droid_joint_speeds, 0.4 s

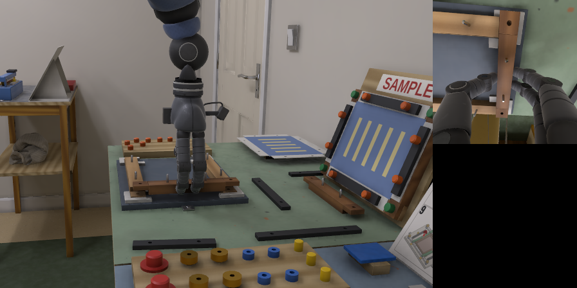R joints 116 15 -122 108 -59 16 -102, 698 13 46, -1 -1 -100, 22 -98 0, 24, tips 0 -24 176, 15 23 178, -15 22 178. Torso joints 624. Base. Camera 732 -896 339, 3 97 -23, 100 -2 3

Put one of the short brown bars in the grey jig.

[-0.01, -0.01, 0.01, 0.02, 0.00, -0.01, 0.03, 0.94, 0.000, 0.000, 0.000, 0.000, 0.000, 0.000, 0.000, 0.000, 0.000, 0.000, 0.000, 0.000, 0.000]
